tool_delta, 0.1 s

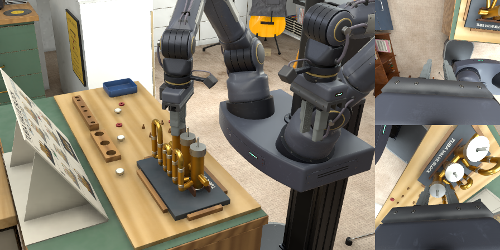R -20 572 1031, 0 100 0, -32 0 -95, 38. L 259 459 814, 0 100 0, -44 0 90, 29. Base. Camera 1583, 0 48 88, 100 -1 0

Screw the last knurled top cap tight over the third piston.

R500500501500500555492 L500500500500500500500 B500500500
